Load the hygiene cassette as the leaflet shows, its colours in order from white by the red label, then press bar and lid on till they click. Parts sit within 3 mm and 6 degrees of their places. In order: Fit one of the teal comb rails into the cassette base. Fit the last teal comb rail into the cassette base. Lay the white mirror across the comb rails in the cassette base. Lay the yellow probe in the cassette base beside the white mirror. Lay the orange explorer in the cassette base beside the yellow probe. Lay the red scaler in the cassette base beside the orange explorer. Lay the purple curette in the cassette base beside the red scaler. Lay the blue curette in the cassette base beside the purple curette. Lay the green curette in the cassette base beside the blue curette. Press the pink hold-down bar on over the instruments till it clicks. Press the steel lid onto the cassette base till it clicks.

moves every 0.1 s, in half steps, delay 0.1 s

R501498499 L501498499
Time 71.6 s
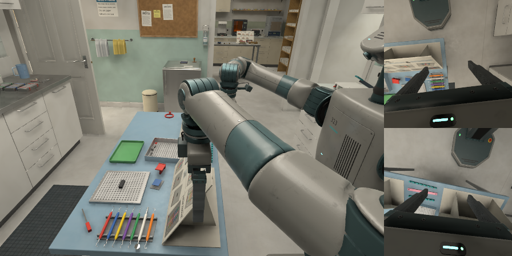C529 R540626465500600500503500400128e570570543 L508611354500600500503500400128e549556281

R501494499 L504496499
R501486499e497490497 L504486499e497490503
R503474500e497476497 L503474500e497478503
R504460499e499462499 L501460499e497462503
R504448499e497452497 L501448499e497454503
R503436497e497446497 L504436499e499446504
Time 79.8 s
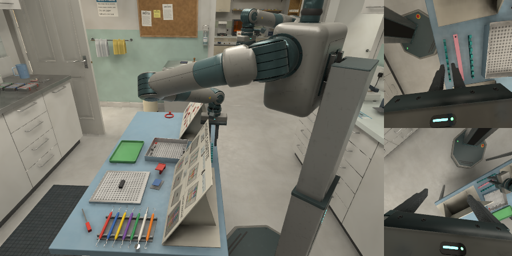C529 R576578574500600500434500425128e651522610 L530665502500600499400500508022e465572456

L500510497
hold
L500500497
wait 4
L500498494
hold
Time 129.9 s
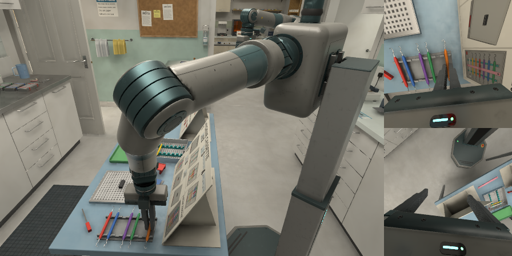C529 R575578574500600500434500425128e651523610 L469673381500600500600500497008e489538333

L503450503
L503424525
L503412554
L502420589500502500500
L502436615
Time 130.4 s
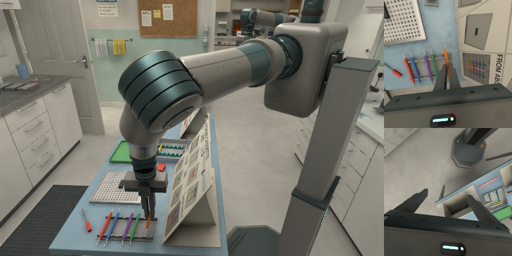C529 R575578573500600500434500425128e651523610 L469661386500600500600500497008e492534330

L502456632499504499500
L501468639
L501476641
L502478643501502501500e425560587
L503480641501504501500e425556595
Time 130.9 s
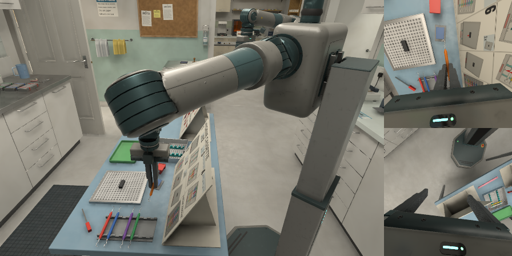C529 R575578574500600500434500425128e651523610 L468652417500600500600500495008e480545343

L502482643e425554606
L502488643e428554615
L499490643500502500500
L499494643500504500500
L499498643
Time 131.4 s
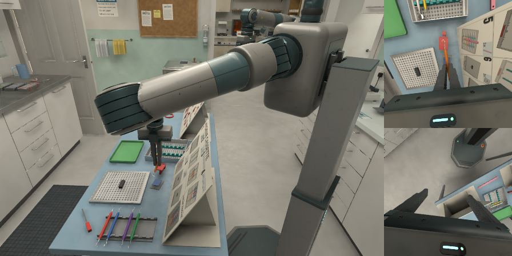C529 R575578574500600500434500425128e651522610 L467650447500600500600500492008e465556366

L499500643
L499502643501502501500
L499502643501504501500e468532640
L499504640e477528640
L499510634e485526637
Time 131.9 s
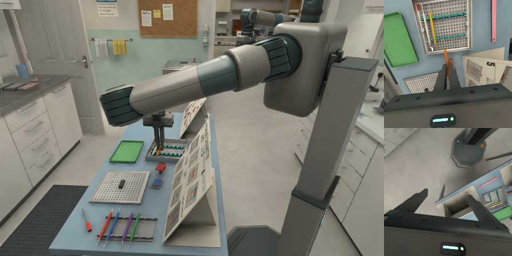C529 R575578574500600500434500425128e651522610 L467651474500600500600500490008e458563389

L501518627501502501500
L500532616
L499544600501502501500
L500558574
L502564547501502501500
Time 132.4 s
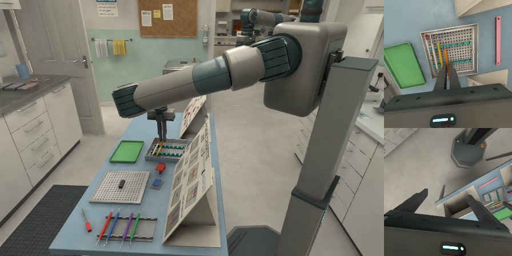C529 R576578574500600500434500425128e651522610 L466658501500600499599500489008e457571419

L501556521
L499538507
L500522500
L500510497
hold
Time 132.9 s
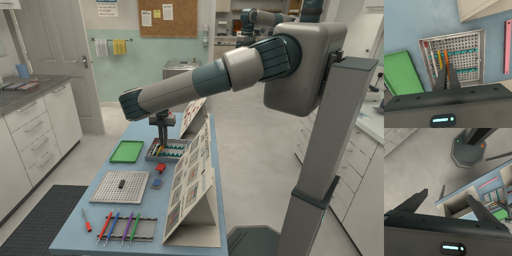C529 R576578574500600500434500425128e651522610 L466666504500600500599500488008e459575422

hold
hold
hold
L500514497
L500528497
L500534497
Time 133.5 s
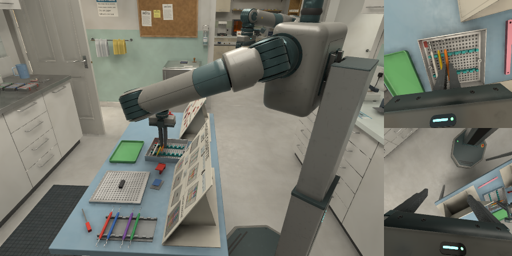C529 R576578574500600500434500425128e651522610 L466668504500600500599500488008e459575422

L501528499
L501520499
L501512499500500500510
L501506499500500500505
hold
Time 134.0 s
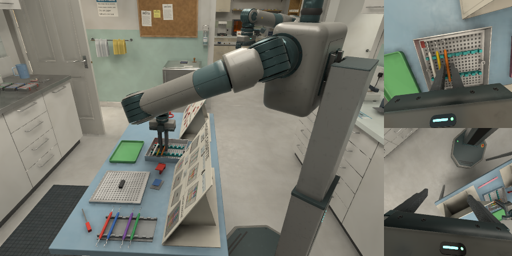C529 R576578574500600500434500425128e651522610 L466673504500600500599500488014e460578423

hold
hold
hold
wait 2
L500474497
L500450494
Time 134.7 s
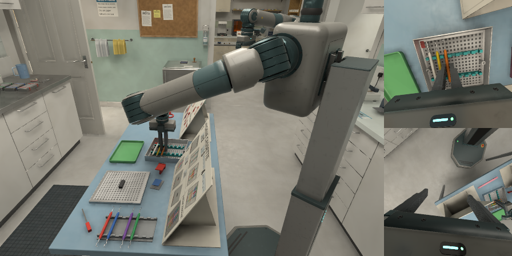C529 R576578574500600500434500425128e651522610 L466673504500600500599500488013e460578423

L494426477
L488418452501498499505
L477428415
L468444390e485452395
L464466371499498499500e494458384
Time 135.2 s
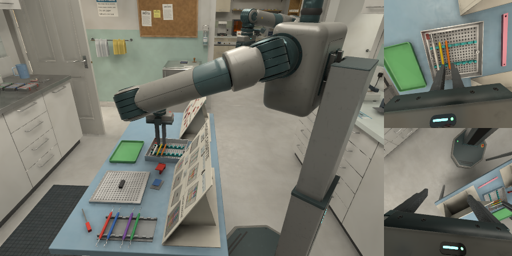C529 R576578574500600500434500425128e651522610 L463659495500600500599500489018e457572415

L461482366e502462381
L460490364500496500500
L461496363
L461498363
L461498363499498499500
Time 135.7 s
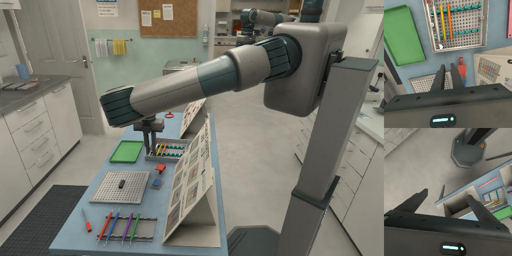C529 R575578574500600500434500425128e651522610 L454656465500600501600500491018e459562383

L460498362
L460498364500496500500
L461498363
L461498363499496501497
L461498363
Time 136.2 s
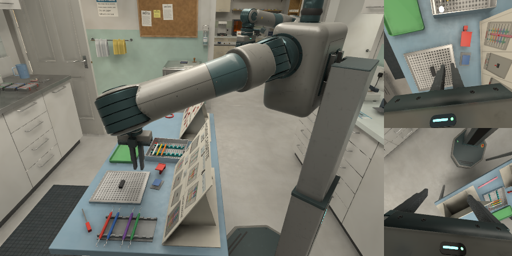C529 R575578574500600500434500425128e651522610 L447656439500600501600500493017e466556364

L461498363
L460498364500498500500
L463498364500498500500
L463500367500496500500
L464502371
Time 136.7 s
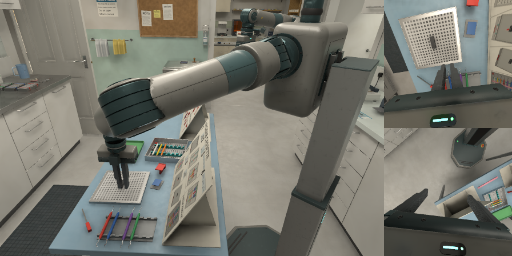C529 R575578574500600500434500425128e651522610 L437656407500600500600500495015e478546345

L466508379
L468514387499498501500
L473528405
L480536427
L489536455
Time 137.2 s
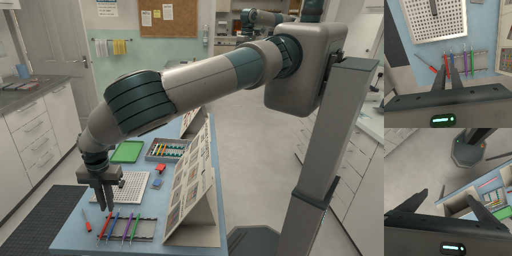C529 R575578574500600500434500425128e651523610 L431661385500600500600500496015e482542340

L496528479
L501516493
L501508499
hold
hold
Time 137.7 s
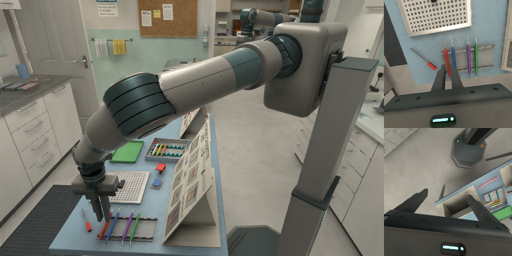C529 R575578574500600500434500425128e651523610 L430665382500600500600500496015e481544341

hold
hold
hold
L504498501
L506496503
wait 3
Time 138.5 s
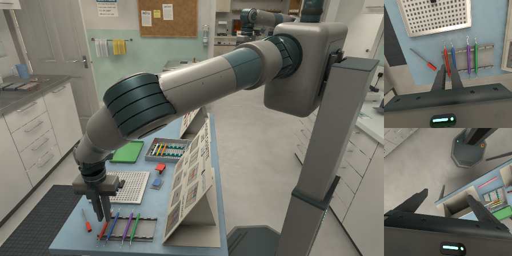C529 R575578574500600500434500425128e651522610 L430665382500600500600500496015e481544341

L501514501
L500530500
L501538501
L500534500
L503522500
L503514500
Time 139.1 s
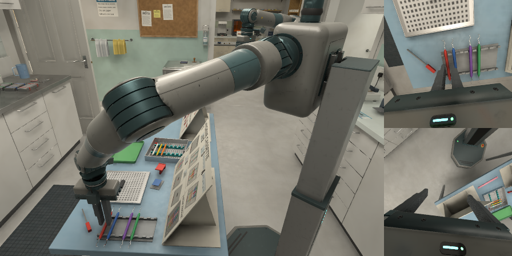C529 R575578574500600500434500425128e651522610 L430671383500600500600500496015e479547343

hold
hold
hold
L503498500500498500485
hold
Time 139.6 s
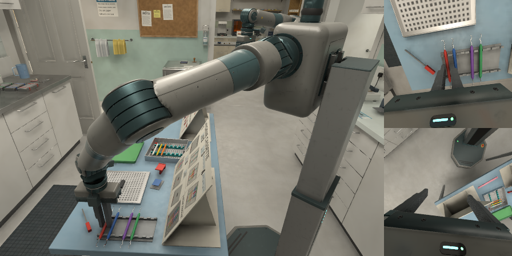C529 R575578574500600500434500425128e651522610 L430673383500600500600500496015e479548343

hold
hold
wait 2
L503474500
L504448504
L510422524
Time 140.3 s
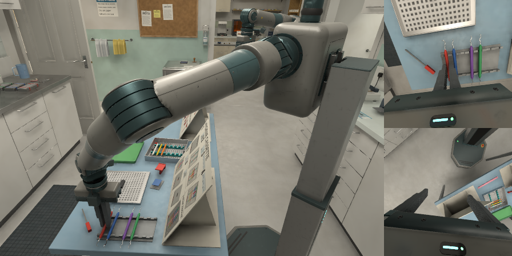C529 R575578574500600500434500425128e651522610 L430670383500600500600500497008e480546342

L521412552
L533420586500502500500
L541436612
L546456627
L549470633500504500500e462524544
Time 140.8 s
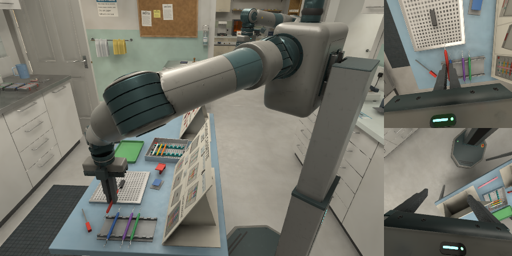C529 R575578574500600500434500425128e651522610 L436655400500600500600500496008e480544342

L549478636e456528555
L551480636501504499500e452530565
L551482636e451536572
L551484636501504499500e449536579
L550486637
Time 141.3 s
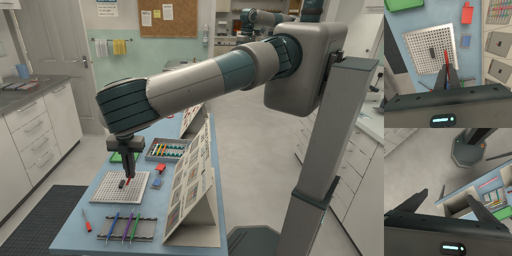C529 R575578574500600500434500425128e651522610 L445652426500600500600500494008e473548351

L550486637500504500500
L550486637
L550488637500504500500
L549490638
L550494637e462534626
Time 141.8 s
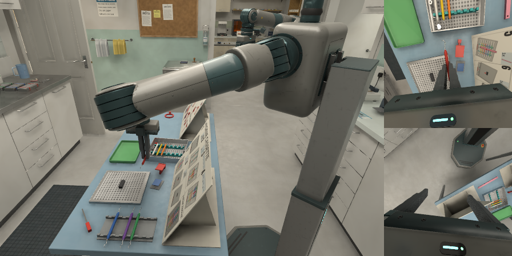C529 R575578574500600500434500425128e651522610 L455649458500600500600500491008e461558376

L550498637501502501500e468532632
L549504636501504501500
L550514634
L550522631
L549536621501502501500
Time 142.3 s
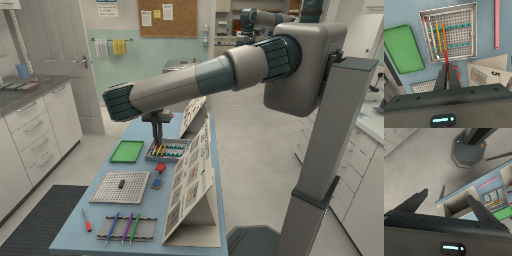C529 R575578574500600500434500425128e651523610 L465651487500600500599500489008e456566404

L544550609
L536564580
L524568552
L511556525
L504540507
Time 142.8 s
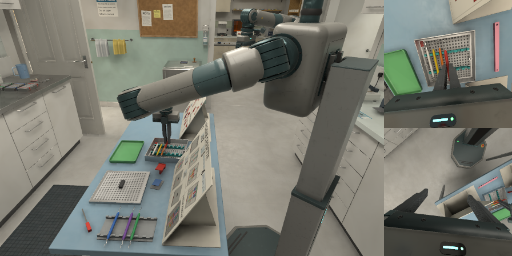C529 R576578574500600500434500425128e651522610 L472663503500600500599500489008e458575422

L501520501
L501510499
L501504499
hold
hold
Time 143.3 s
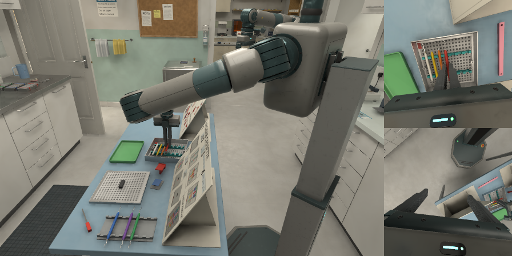C529 R576578574500600500434500425128e651523610 L472667504500600500599500489008e459577422

hold
hold
hold
L500498494
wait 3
L500498497499500499500
hold
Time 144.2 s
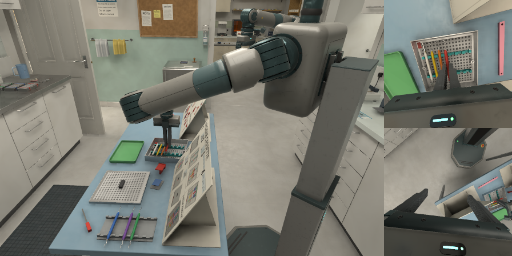C529 R576578574500600500434500425128e651523610 L471667503500600500599500489008e459577422

hold
L501514499
L501528499
L503534497
L501528499
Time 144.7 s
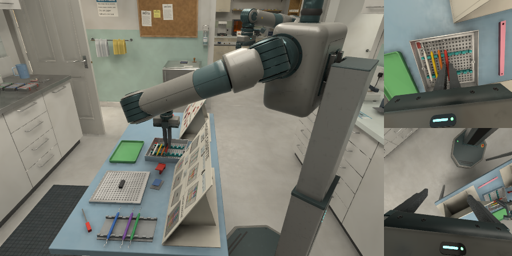C529 R576578574500600500434500425128e651523610 L471670503500600499599500489008e460579423

L501518499
L500512497501500501510
L500506497501500501505
Le500496506
L500500497500500500500
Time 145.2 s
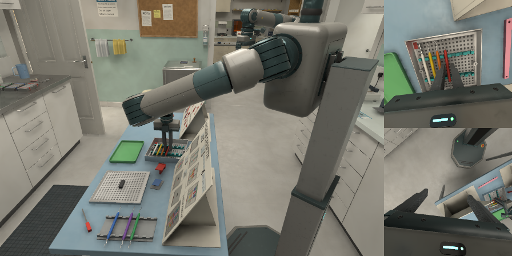C529 R576578574500600500434500425128e651522610 L471673503500600500599500489013e461580423

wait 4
L501498499
hold
hold
L501476499
L500452494
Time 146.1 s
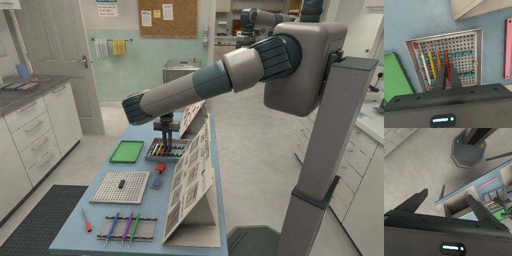C529 R576578574500600500434500425128e651522610 L471673503500600500599500489013e460579423

L497428477
L491418452500500500505
L486428418500498500500
L480446390
L477468373
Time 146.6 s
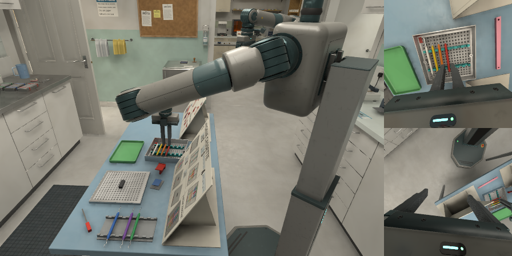C529 R576578574500600500434500425128e651522610 L470660497500600500599500489018e457572415

L475480366499498499500
L475490363499496499500
L475494363
L477498361e524460377
L477500361500498500500e529456380
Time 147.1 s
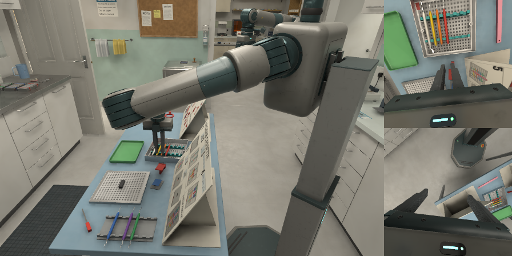C529 R575578574500600500434500425128e651522610 L465656467500600500600500491018e460564382

L477498361
L475498363500496500500
L475498363
L475498363500496500497
L475498363
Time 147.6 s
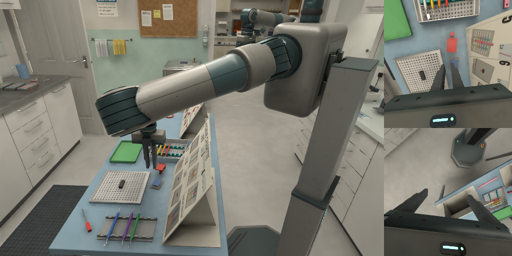C529 R575578574500600500434500425128e651523610 L459656438500600500600500493018e469554358

L475498363
L475498363499498499500
L477498364499496501500
L477500367
L478504371
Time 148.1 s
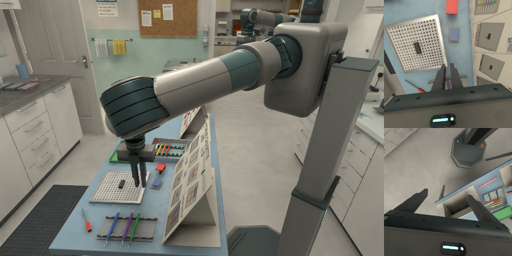C529 R575578574500600500434500425128e651523610 L455656412500600500600500495015e479545343

L478510377500498500500
L481516386
L484526405500498500500
L488536427
L493534456
